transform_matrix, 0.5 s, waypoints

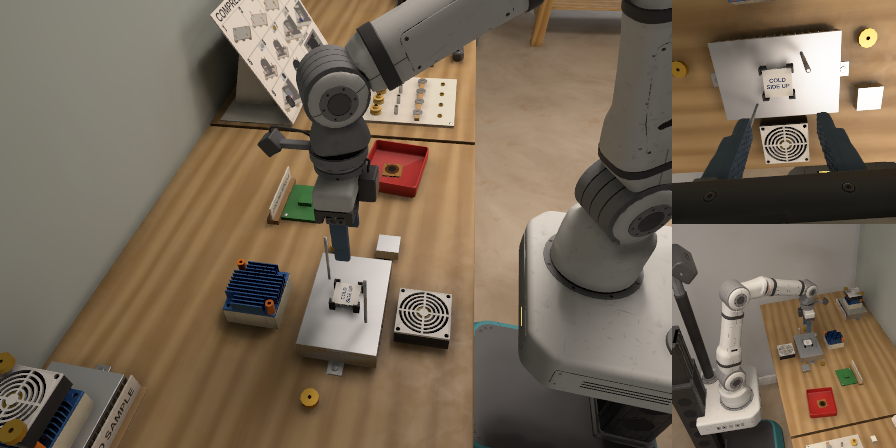R 454 211 172, -4 2 -100, 5 -100 -2, 56. Camera 324 642 650, 22 -67 -71, -96 -26 -6
matrix: 0.998 0.055 -0.035 0.454 0.055 -0.998 0.021 0.211 -0.034 -0.023 -0.999 0.172; gripper: 0.056

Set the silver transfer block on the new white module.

matrix: 0.998 0.052 -0.040 0.426 0.053 -0.998 0.018 0.109 -0.039 -0.020 -0.999 0.163
